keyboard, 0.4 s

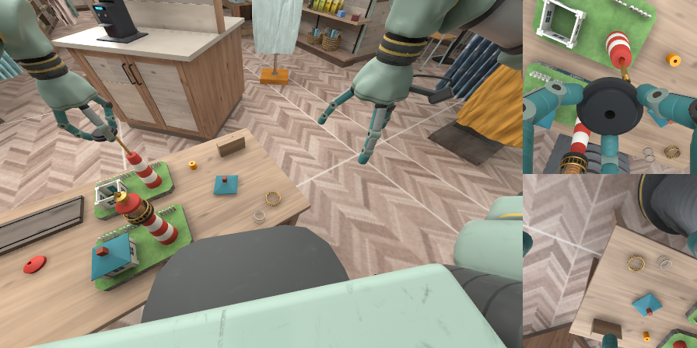R 217 257 324, 0 100 0, -92 0 -39, 142, tips 0 -82 147, 71 41 147, -71 41 147. L -427 303 380, -1 100 0, 11 0 99, 52, tips 0 34 145, 30 -17 146, -28 -17 146. Base. Camera 1339, 0 79 62, 100 0 0

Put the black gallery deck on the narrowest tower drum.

L> a1 f7 w16 x15 middle 0 1 0
